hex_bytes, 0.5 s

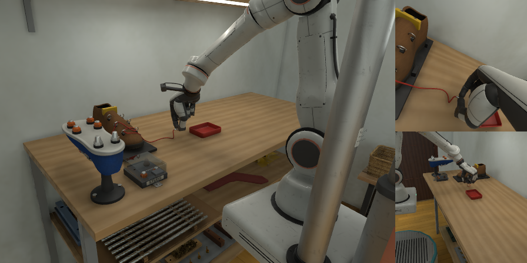R -61 408 1019, 0 100 -2, -35 1 94, 0, tips 24 55 154, 26 76 156, 9 63 92, -14 60 82, -31 58 74. Base. Camera 445, 2 37 93, 100 -4 0

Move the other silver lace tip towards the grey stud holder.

82E40984F7B781EDD0FFF800800800800800800800800800800800800800800800800800800
